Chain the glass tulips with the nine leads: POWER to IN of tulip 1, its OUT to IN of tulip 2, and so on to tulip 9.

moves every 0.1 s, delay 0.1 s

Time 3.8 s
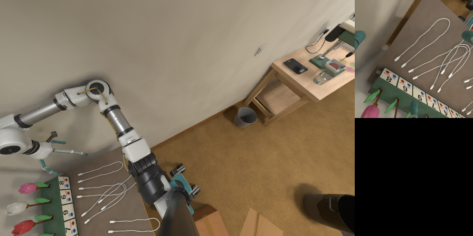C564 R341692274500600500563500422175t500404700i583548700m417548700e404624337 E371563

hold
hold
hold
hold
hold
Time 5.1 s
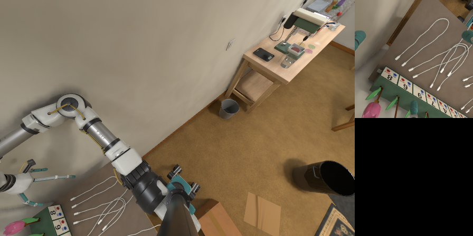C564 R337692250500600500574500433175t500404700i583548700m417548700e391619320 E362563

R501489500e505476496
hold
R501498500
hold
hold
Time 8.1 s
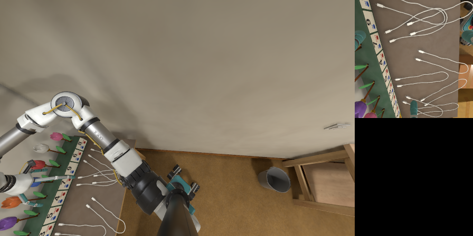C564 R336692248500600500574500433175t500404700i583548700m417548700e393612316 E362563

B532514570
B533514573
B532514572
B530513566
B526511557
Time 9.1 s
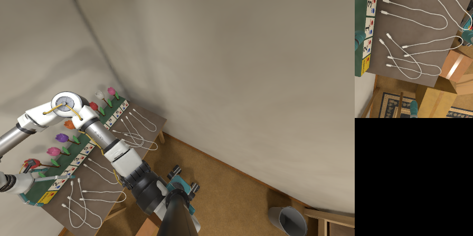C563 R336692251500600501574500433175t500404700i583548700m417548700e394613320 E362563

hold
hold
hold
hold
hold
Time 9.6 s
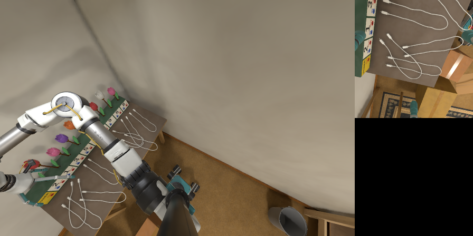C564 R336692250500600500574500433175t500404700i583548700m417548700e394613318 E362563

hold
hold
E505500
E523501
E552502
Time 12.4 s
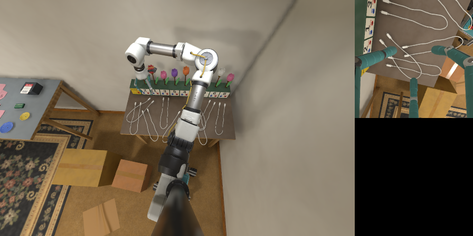C567 R443691388500600500470500405061t500464705i533519706m467519706e529612365 E428566

Rt500528493i488493496m512493496
Rt500527491i492495496m508495496
Rt500527489
Rt500525487
Rt500524486
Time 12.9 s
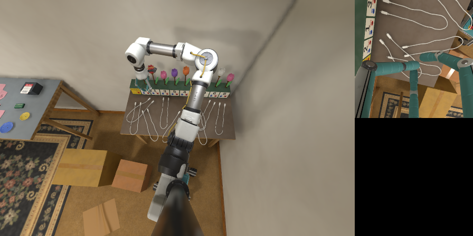C567 R443691388500600500470500405018t500510692i516509700m484509700e529612365 E428566

Rt500523484
Rt500521483
R501497497t500520481
Rt500517482
Rt500510487
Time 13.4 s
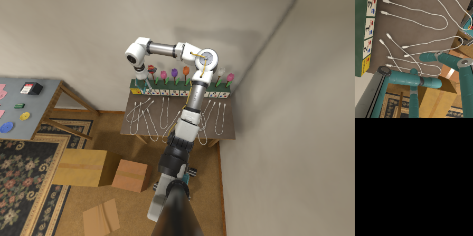C567 R443691388500600500470500405042t500546664i516509700m484509700e529612365 E428566

R501498497
Rt500501498
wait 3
R499501498
R496506496499499501500
R491513493498498503500
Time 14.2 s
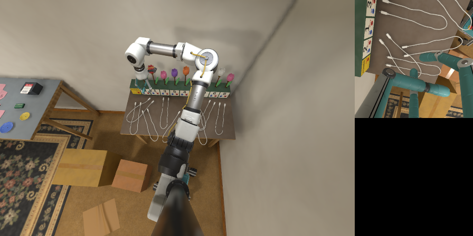C567 R443691387500600500470500405047t500553654i516509700m484509700e529611365 E428566

R486520489496497504500
R481527486495496506500
R476534481494496507500e493527515
R471540476492495509500e492531516
R467545470491495510500e491537517
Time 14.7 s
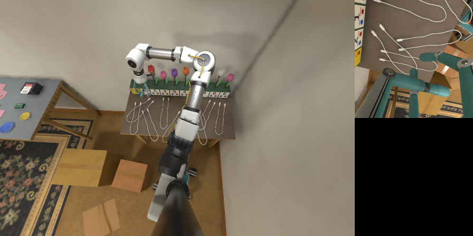C567 R437700383495600494474493404047t500553654i516509700m484509700e528618368 E428566

R464549464489495512500e491544518
R462552458487496513500e490551518
R461554451486496515500e493555516
R460555444484497516500e493561514
R459553438483499517500e494565511
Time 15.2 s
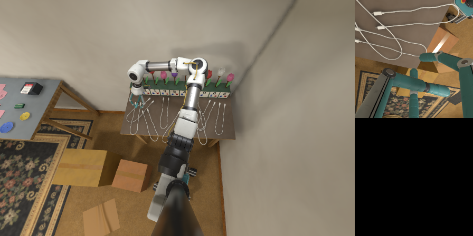C567 R422720368481596478483475405047t500553654i516509700m484509700e523635375 E428566

R460550432482501518500
R460545428480503519500
R461539425479506520500
R463532424478508520500e504575491
R465525426477511520500e507573485
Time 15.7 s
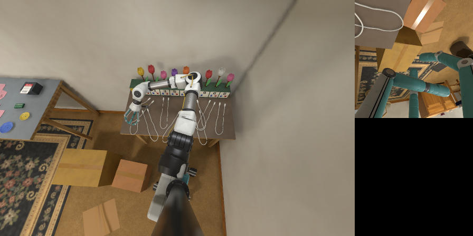C567 R404739340459579456491448415047t500553654i516509700m484509700e522663378 E428566

R469518430477514519500e512577477
R472511436476517519500e516577470
R475505442476520517500e521578462
R479500451476523516500e524575455
R482496461477526514500e527572448
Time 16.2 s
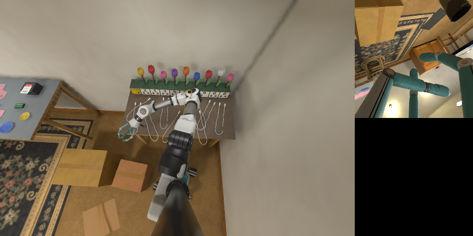C567 R391745314434552445495424435047t500553654i516509700m484509700e525693369 E428566

R486494471477528512500e530568441
R491493482478530510500e531563435
R496494491478531508500
R501496501479532506500
R507498508480533504500e532543423
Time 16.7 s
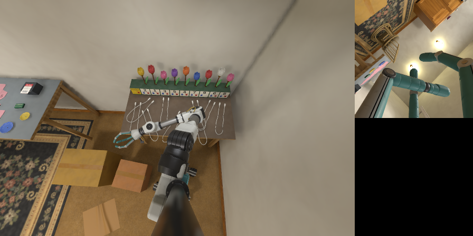C567 R383742303408520465491405469047t500553654i516509700m484509700e535719349 E428566

R512501513481533502500
R518505517482532500500
R522509520483532498500
R527512522484531497500e524515427
R530514522486529495500e521510431
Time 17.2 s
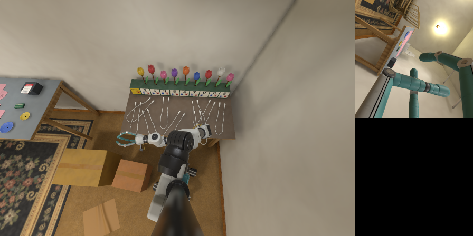C567 R387742311401514504486401501047t500553654i516509700m484509700e547733321 E428566

R532516521487527495500e519505435
R534517518488526494500e516502441
R534517516489524494500e513499447
R533516513490521494500e511497452
R530515511491518494500
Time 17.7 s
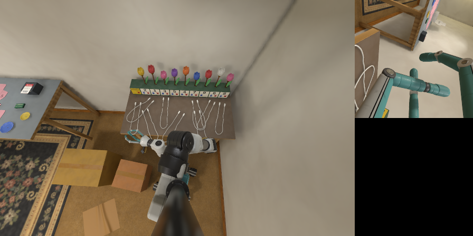C566 R400750323410525537484404525047t500553654i516509700m484509700e554735296 E428566

R527512509492516495500
R523510507494513495500
R519508505495511496500
R514506503497507497500
R508503501498505498500
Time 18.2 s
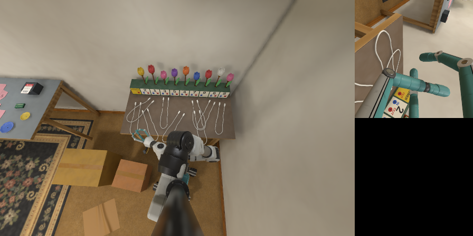C566 R411755328421535551484409538047t500553654i516509700m484509700e557734282 E428566

hold
hold
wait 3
R499500499
R498500500
hold
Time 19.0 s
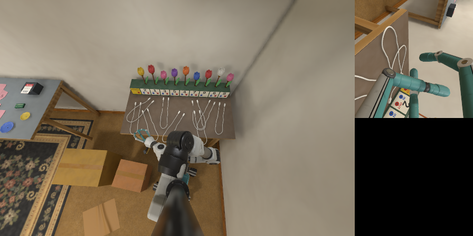C566 R414757329425538555484410541047t500553654i516509700m484509700e557734279 E428566

hold
hold
R499502512499502497500
R498505526497505494500
R497508544494508490500e475518531
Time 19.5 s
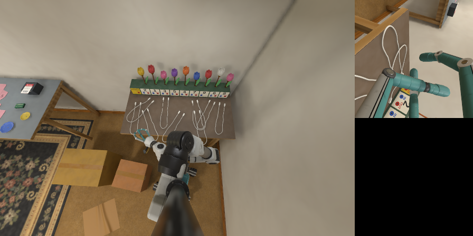C566 R414757330426538555484410541047t500553654i516509700m484509700e556734280 E428566

R496512555492511487500e465522540
R495513562491512485500e456523545
R495514565491513484500e450522546
R495514566491513484500e446519546
R495514567491513484500e443516545
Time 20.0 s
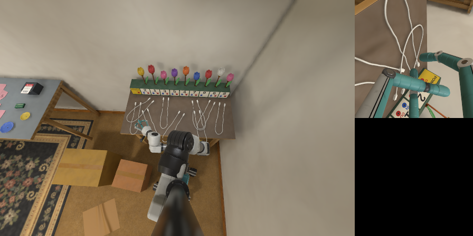C566 R414764354443557560476419554047t500553654i516509700m484509700e543742294 E428566

R495513567491513484500e441512545
R495512566491513484500e441507544
R496511559492512486500e446503540
R497508549494510488500
R499505531496507492500
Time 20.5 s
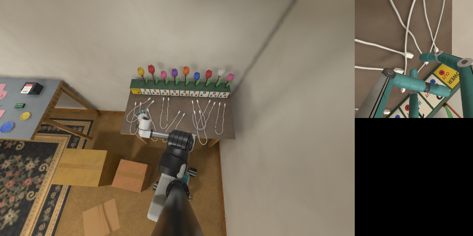C567 R414771380468573560470432567047t500553654i516509700m484509700e521747311 E428566

R500501515
hold
hold
hold
hold
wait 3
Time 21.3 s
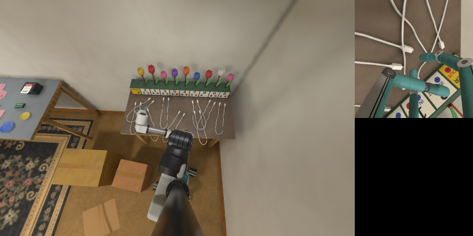C567 R414772386475576559470436570047t500553654i516509700m484509700e513747316 E428566

hold
R502498507500507500500
R502498515500515500500
R502498523500521500500
R501499525500524500500
R501498527500525500500
R501498527500526500500
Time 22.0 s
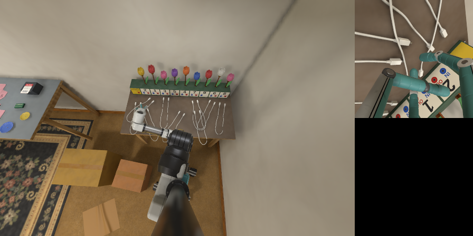C567 R415772393486577563484436575047t500553654i516509700m484509700e504748315 E428566

R501498528500526500500
R501498529501526500500e457491512
R502498529501525500500
R502497529501525500500
R502497529500525500500
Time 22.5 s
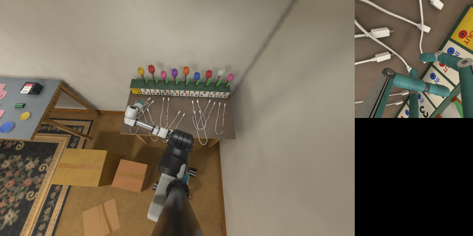C567 R417772403507577564509436576047t500553654i516509700m484509700e486746318 E428566

R502498529500525500500
R502498530500525500500
R503498531500525500500
R502497531500525500500
R502497529501523500500
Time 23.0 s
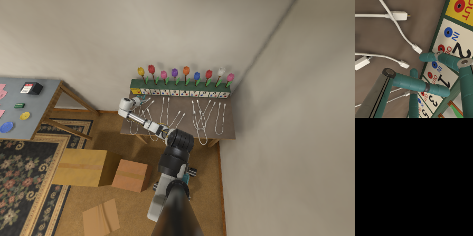C567 R419772417531577556537436567047t500553654i516509700m484509700e468738324 E428566

R502497520501517500500
hold
hold
hold
hold
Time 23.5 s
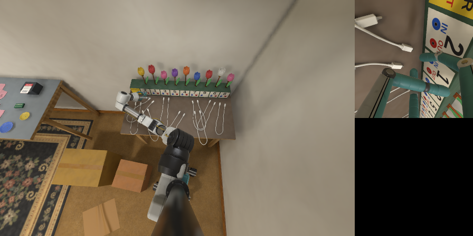C567 R421772424543576548550435557047t500553654i516509700m484509700e458729330 E428566

hold
R500508499
R500518499
R500528499500500501500
R499532499
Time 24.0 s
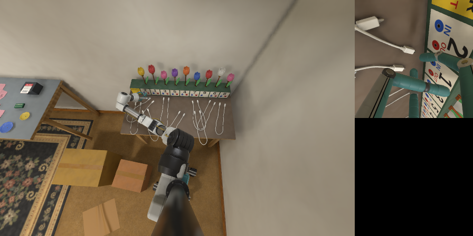C567 R420775424543576548550435557047t500553654i516509700m484509700e458730330 E428566

R500530499
R500525499
R501516499
hold
R501502498
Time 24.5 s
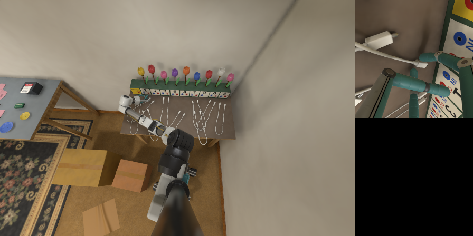C567 R420786424542577548551436557047t500553654i516509700m484509700e458730328 E428566

hold
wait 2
Ri491495498m509495498
hold
Ri492496498m508495498
Ri491495497m509495497
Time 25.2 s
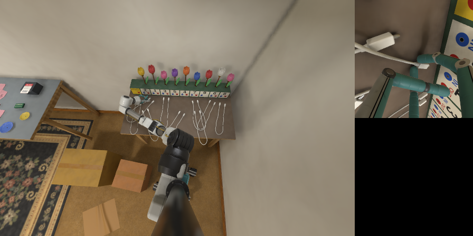C567 R420787424542577548551436557038t500553654i510506699m490506699e458730328 E428566

Ri491494496m509494496
hold
Ri490495496
Ri490497496m510496496
Ri489498496m511497496
Ri489499496m511498496
Ri488499496
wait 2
R502486497500493500500
R503473495500487500500e523513499
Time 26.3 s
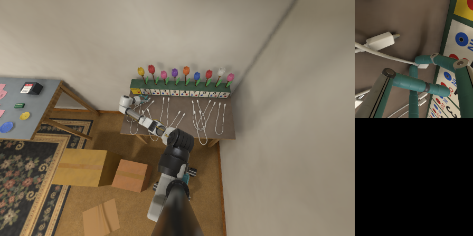C567 R420786424542577549551436557035t500553654i508504698m491504698e457730329 E428566

R502461494500480500500
R498458494500477500500
R487466495500475499500
R474478496500475499500
R463488498500475499500
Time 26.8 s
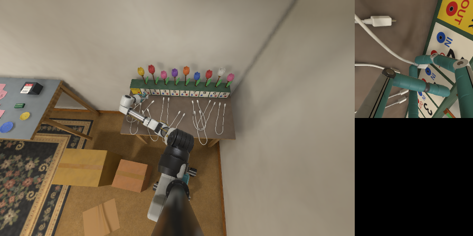C567 R417773423527577558533436570035t500553654i508504698m491504698e468736327 E428566

R458495499500475500500
R459499503500475500500
R463505506500477500500
R474513513500484500500
R485519517
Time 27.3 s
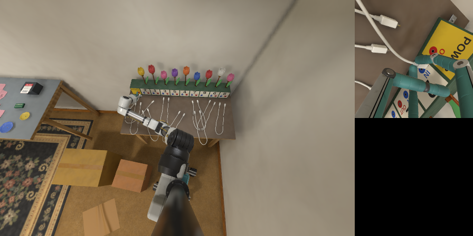C567 R400773425507577564507436576035t500553654i508504698m491504698e469736329 E428566

R493516514500496501500
R498509508
hold
hold
hold
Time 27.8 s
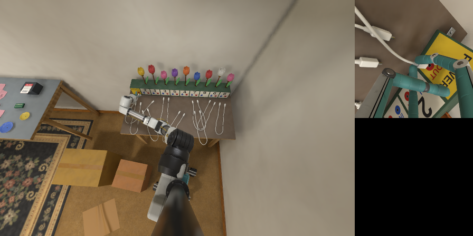C567 R397778429503577564503436577035t500553654i508504698m491504698e468734331 E428566

hold
R501498500
R500497501
R500497504
R501497506
R502497509e499493510
R503496512
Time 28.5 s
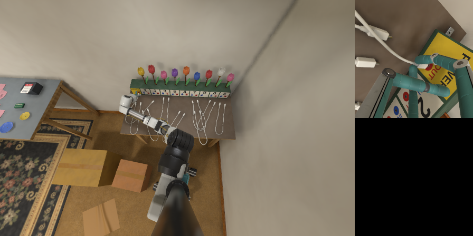C567 R397778431503577564503436577035t500553654i508504698m491503698e468734331 E428566

R504496514
R504495516
R505495517
R505494518i489505498m511505498
R504496515m510507499
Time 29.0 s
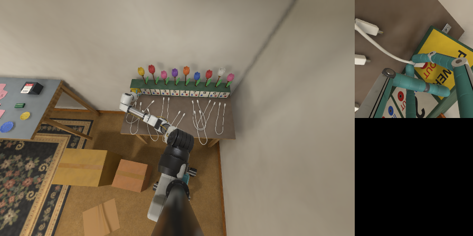C566 R397777436503577564503436577035t500553654i508498696m491496696e468732336 E428566

R503497510i489509499m508510500
R501500497i487509499m511509499
R500502486
R500503485
R500501489
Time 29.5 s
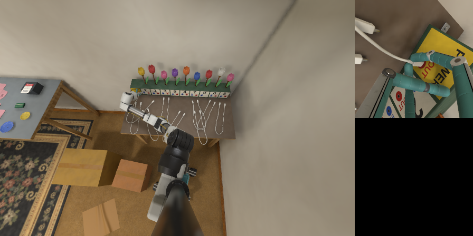C566 R398777436503577563503436577035t500553654i509497697m491496696e468732336 E428566

hold
R500498496i487500496m512499496
Rm512498496
hold
Rm512496495
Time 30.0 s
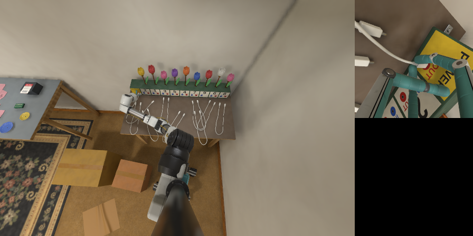C567 R397778433503577564503436577035t500553654i508503698m491503698e468733333 E428566

Ri488498496
R501498496m511497496
R501497496
hold
hold
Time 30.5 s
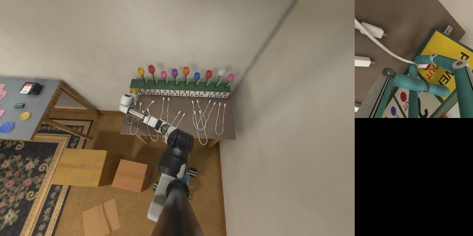C567 R397778432503577564503436577031t500553654i506503698m494502697e468733332 E428566

hold
hold
Ri512506502m489508503
hold
hold
hold
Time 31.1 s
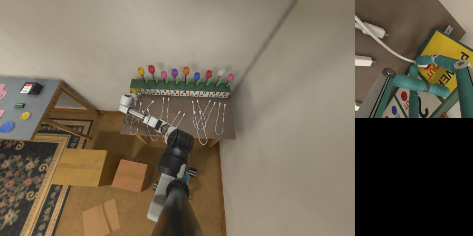C567 R397778432503577564503436577040t500553654i511507699m489506698e468733332 E428566

hold
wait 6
R501499500
hold
hold
hold
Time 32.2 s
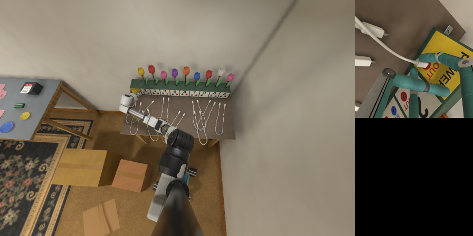C567 R397778432503577564503436577046t500553654i515509699m485508699e468733333 E428566

hold
R501488495500505500500
R502480491500511500500
R509477485501516500500
R520482482501520500500
R531489480501521500500
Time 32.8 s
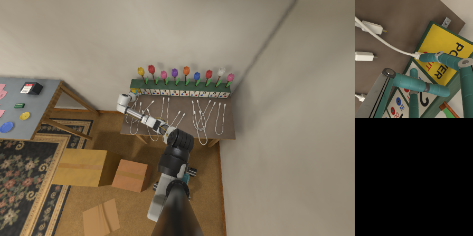C567 R399773429510577563512436576046t500553654i515509699m485508699e465732332 E428566

R538494480500522500500
R541497480500522500500
R542498481500523499500e504505494
R542498481500523499500
R542498481500523499500
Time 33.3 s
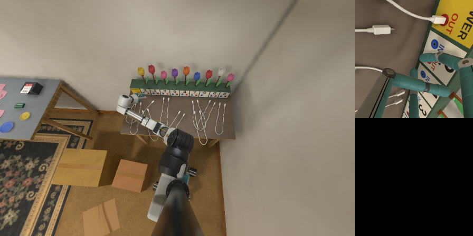C567 R413772423526577558532436570046t500553654i515509699m485508699e465735327 E428566

R539499482500521500500
R534499485500518500500
R523498490500512500500
R512498494
hold
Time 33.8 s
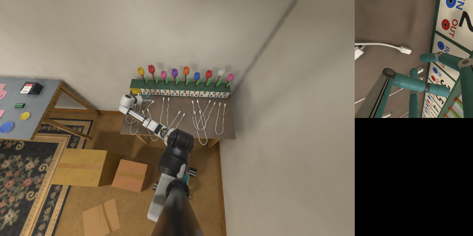C567 R429771416542577549550436558046t500553654i515509699m485508699e467737325 E428566

hold
hold
R501509499
R501519499
R501529499
R501532499501500500500
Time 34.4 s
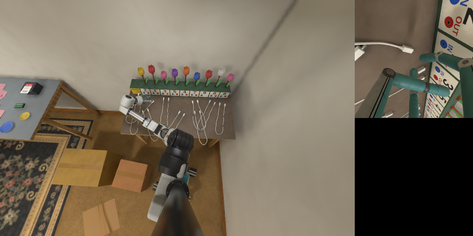C567 R430774416543577548551436558046t500553654i515509699m485508699e467738324 E428566

R501531499
R501526498
R500517498500500500500
hold
hold
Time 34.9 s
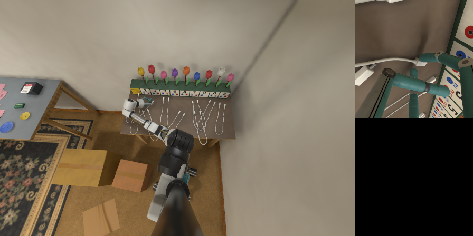C567 R430786416543576548551435557046t500553654i515509699m485508699e468739322 E428566

hold
hold
R501498499i495497500m505497500
Ri493496499m507496499
Ri493495498m508496498
Ri493495498m508495497
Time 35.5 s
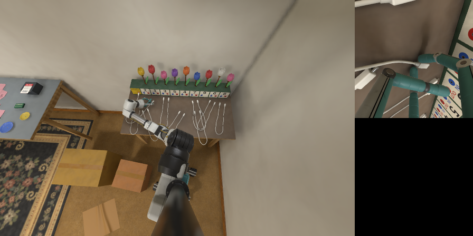C567 R430787416543576548551435557040t500553654i511507699m489507699e468739322 E428566

Ri493496498m509495496
Ri493496498m509495496
Ri492496497
Ri491496497
Ri490497496m510498497
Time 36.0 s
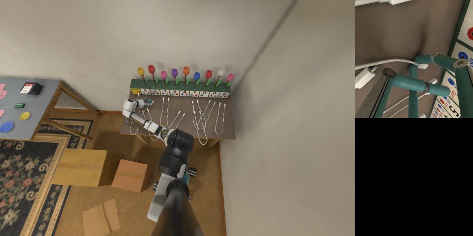C567 R430786416543576548551435557035t500553654i509504698m492504698e468739322 E428566

Ri489498496m510499497
Rm510500497
Rm511500497
hold
hold
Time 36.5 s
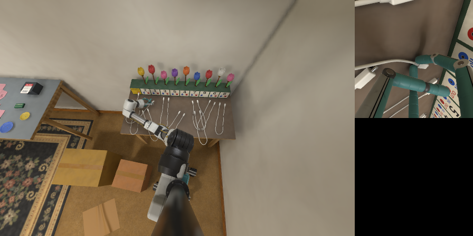C567 R430787416543576548551435557035t500553654i509505698m492504698e468739322 E428566

R502488500500495500500
R503478501500490500500e516504505
R505472503501486500500
R507475504501484500500
R508483505500482500500
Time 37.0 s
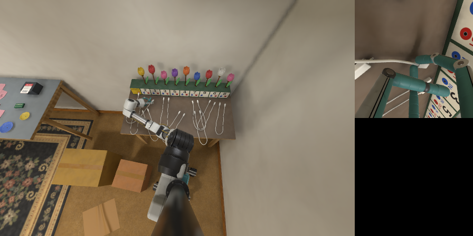C567 R430782416539576552546435561035t500553654i509504698m492505698e472740322 E428566

R508490504500480500500
R509495504500478500500
R509497504500477500500
R509498505500477500500
R509498506500478500500
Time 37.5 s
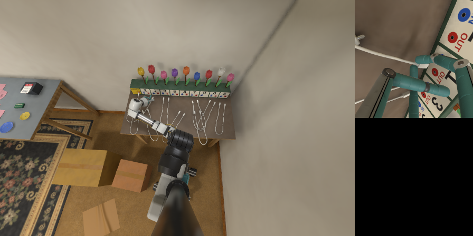C567 R432778419523576560527436571035t500553654i509504698m492505698e486744323 E428566

R509498507500478500500
R509498509500480500500e539497509
R507498515500486500500e528494513
R505499520
R503499517
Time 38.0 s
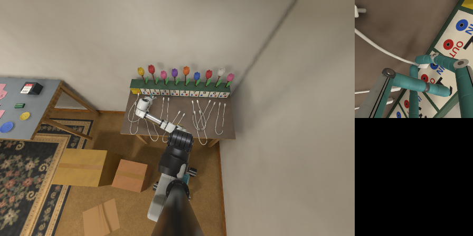C567 R434778423505577564505436576035t500553654i509504698m492505698e501744325 E428566

hold
hold
hold
hold
hold
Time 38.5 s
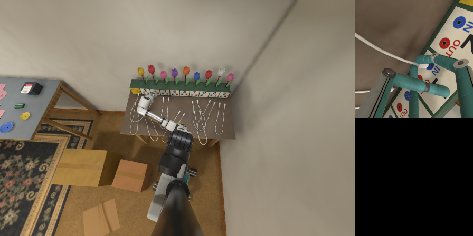C567 R434778428503577564504436577035t500553654i509504698m492505698e502743327 E428566

hold
R500499499
R500499502
R501499505
R501497509
R502496511
R502495514
R503496516i489502497
